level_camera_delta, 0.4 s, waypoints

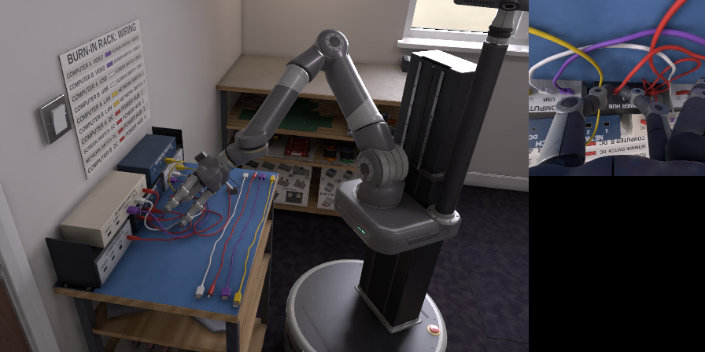R -234 716 1040, -77 63 -4, 1 -6 -100, 4, tips 0 -16 174, 30 125 157, 0 12 177, -30 127 155. Base. Camera 756, 1 52 85, 100 -3 0

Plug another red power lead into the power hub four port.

R487502512500500500496t500533480i500499501m500451465r500500500 B500500500
